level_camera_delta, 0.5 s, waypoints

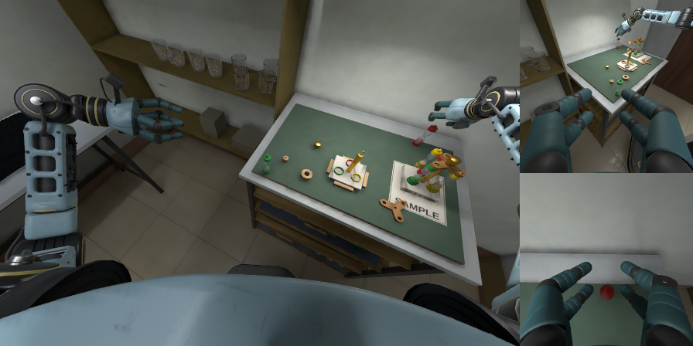R 648 405 497, 31 70 64, 90 0 -44, 38, tips 18 -27 131, 19 27 131, -19 27 131, -19 -27 131. L -214 303 349, 88 41 25, 30 -5 -95, 39, tips 19 28 131, 19 -27 131, -19 -27 131, -19 27 131. Base. Camera 552, 0 84 54, 100 0 0

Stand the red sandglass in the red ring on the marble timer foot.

R500532499499500500499i500500500m500500500r500500500 L500500500500500500499t500500500i500501500m500501500r500499500 B500500500
